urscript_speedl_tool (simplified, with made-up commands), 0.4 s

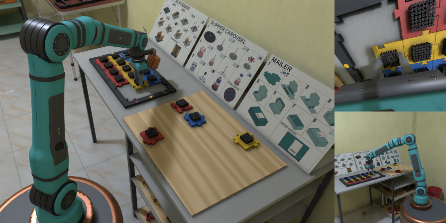R -129 859 1289, 0 100 0, -50 0 86, 41. Camera 893, 1 63 77, 100 -2 0

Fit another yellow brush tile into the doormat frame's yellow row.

speedl(in_tool([0.000, 0.000, 0.004, 0.01, 0.00, 0.00]), a=5)
rq_move(120)
